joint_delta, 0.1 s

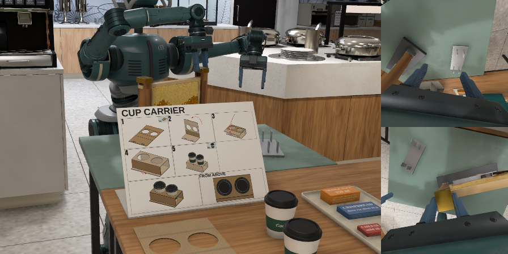R joints 123 1 -90 82 -69 91 69, 410 87 303, 20 4 -98, 22 -97 1, 36. L joints 135 80 -118 114 107 -77 -9, 427 325 223, 32 -29 -90, 67 74 0, 80. Torso joints 308. Base. Camera 1907 -880 572, -82 51 -27, 52 85 3

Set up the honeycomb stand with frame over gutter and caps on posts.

R498500499502499498501487 B500500500
